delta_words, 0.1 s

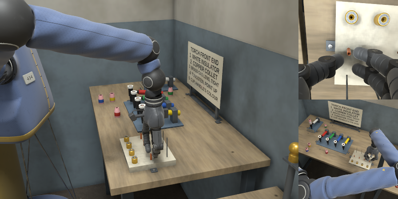R 3 548 889, -2 100 2, -25 -3 97, 13, tips 0 -19 177, 15 17 178, -15 18 178. Base. Camera 611, -1 37 93, 100 2 0

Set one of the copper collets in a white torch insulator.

R down 9 tipaway 0 close 8t500505500i500495500m500495500 B500500500
